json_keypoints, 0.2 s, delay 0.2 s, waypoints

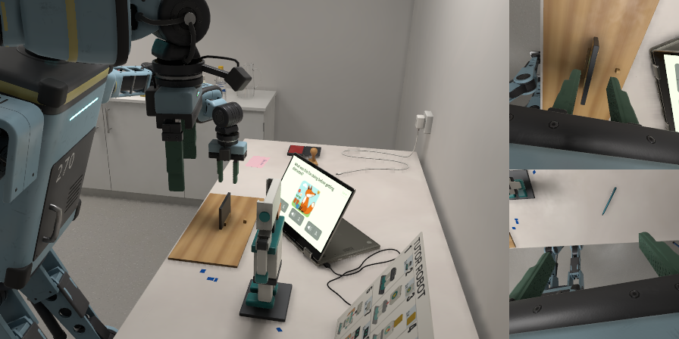R 408 -346 492, 0 0 -100, 0 -100 0, 110. L 419 395 144, 0 0 -100, 98 -17 0, 35. Base. Camera 520 -991 757, -1 92 -39, 100 2 1
{"right": {"points": [407.9, -345.9, 611.7, 408.0, -280.8, 491.7, 408.1, -410.8, 491.7]}, "left": {"points": [419.0, 394.5, 264.4, 446.1, 389.7, 144.3, 391.5, 399.3, 144.4]}, "base": [0.0, 0.0, 0.000]}

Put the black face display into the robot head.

{"right": {"points": [407.8, -346.2, 610.9, 407.9, -281.2, 490.9, 407.9, -411.2, 490.8]}, "left": {"points": [418.7, 400.5, 248.1, 444.2, 395.6, 127.7, 389.5, 405.2, 128.5]}, "base": [0.1, -0.2, 0.000]}
